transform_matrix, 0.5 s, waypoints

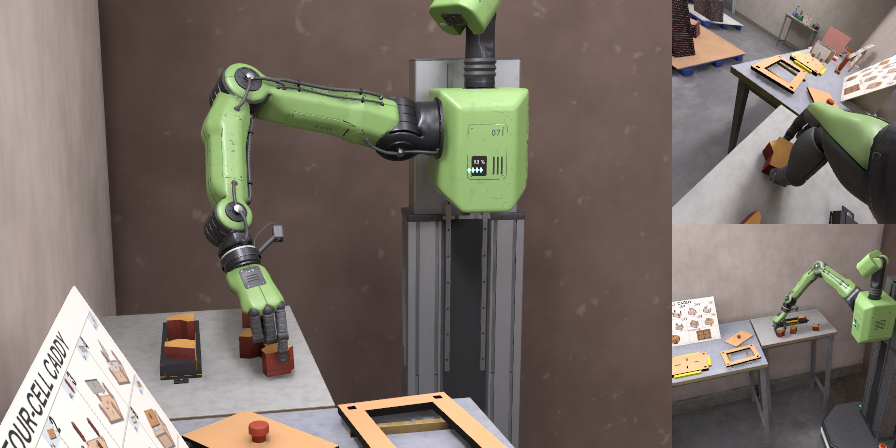R 479 -416 41, -4 15 -99, 95 32 0, 27, tips 15 17 124, 16 75 125, 6 44 66, -10 41 58. Base. Camera 1791 -384 474, -98 5 -17, 5 100 -1
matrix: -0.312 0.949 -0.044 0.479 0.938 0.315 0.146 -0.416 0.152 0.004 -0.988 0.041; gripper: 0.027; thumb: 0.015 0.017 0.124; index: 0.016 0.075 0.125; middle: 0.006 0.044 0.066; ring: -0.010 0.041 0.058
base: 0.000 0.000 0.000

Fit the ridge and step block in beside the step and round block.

matrix: -0.377 0.924 0.069 0.491 0.893 0.342 0.292 -0.418 0.247 0.172 -0.954 0.095; gripper: 0.013; thumb: 0.016 0.035 0.121; index: 0.017 0.058 0.122; middle: 0.006 0.045 0.063; ring: -0.010 0.042 0.056
